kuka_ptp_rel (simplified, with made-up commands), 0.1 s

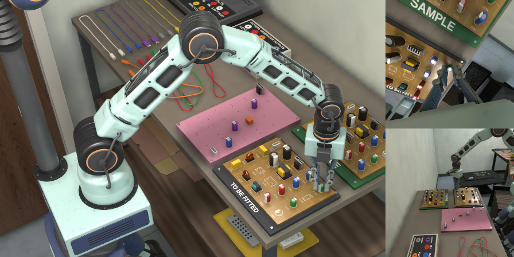R joints 11 42 -12 90 11 49 -77, 546 -184 31, 0 0 -100, 76 -65 0, 14. Torso joints 363. Camera -176 -1094 1312, 28 68 -68, 89 -44 -7

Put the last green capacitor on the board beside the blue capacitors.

PTP_REL {A1 -0.01, A2 -0.07, A3 -0.01, A4 0.04, A5 -0.01, A6 -0.01, A7 0.01}
GRIP(24.6)
